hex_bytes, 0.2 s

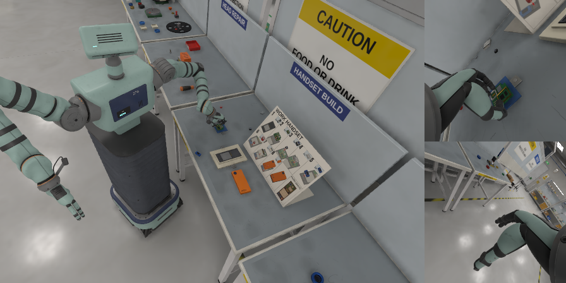R -435 833 379, 0 100 0, 74 0 -67, 81, tips 13 -10 103, 18 89 104, 3 90 105. L 119 1014 1014, 2 100 1, -92 2 -39, 15, tips 14 -20 91, 14 -59 92, 5 -37 63. Base. Camera 1041, 6 75 66, 100 -8 0

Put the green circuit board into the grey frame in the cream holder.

8008008008008008000008008008008008008008008008007FF807877800800800CEB800800800800800800800800800800800800
